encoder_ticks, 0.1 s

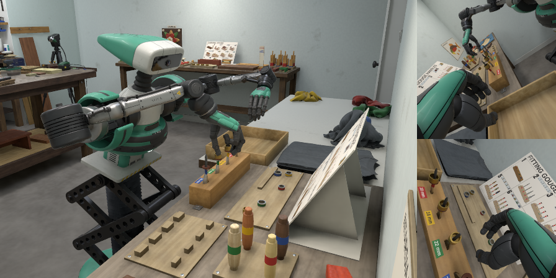R joints 134 63 -97 121 98 -63 21, 492 -124 153, 0 2 -100, 77 64 1, 29, tips 15 25 125, 24 69 126, 6 69 126, -10 40 66, -21 39 59. L joints 71 91 -42 106 147 -80 -68, 427 291 149, 3 -34 -94, -8 94 -34, 34, tips 15 -22 125, 21 -71 125, 4 -71 126, -12 -72 122, -27 -74 109. Torso joints 136. Base. Camera 901 -1038 524, -43 84 -32, 89 45 0
3573,2764,942,3422,3166,1331,2287,29,15,25,125,24,69,126,6,69,126,-10,40,66,-21,39,59,2854,3084,1573,3251,3723,1133,1275,34,15,-22,125,21,-71,125,4,-71,126,-12,-72,122,-27,-74,109,136,0,0,2048

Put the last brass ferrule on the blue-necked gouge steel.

3509,2768,926,3335,3152,1366,2179,29,15,25,125,24,69,126,6,69,126,-10,40,65,-22,39,59,2854,3085,1573,3251,3723,1132,1274,34,15,-22,125,21,-72,125,4,-71,126,-12,-72,122,-27,-75,109,136,0,0,2048
